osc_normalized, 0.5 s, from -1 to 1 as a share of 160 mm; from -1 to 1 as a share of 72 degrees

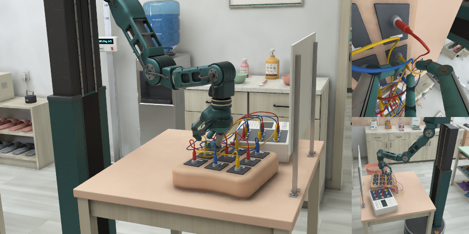R 436 -123 125, -50 43 -76, -57 49 65, 25, tips 0 -21 152, 18 10 152, -18 10 152. Base. Camera 910 -1449 552, -39 89 -24, 92 39 -4

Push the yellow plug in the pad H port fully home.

[-0.025, 0.024, -0.054, 0.000, 0.000, 0.000, 0.73, 0.000, 0.000, 0.000, -0.026, -0.014, -0.001, 0.025, -0.017, -0.001, 0.000, 0.000, 0.000]
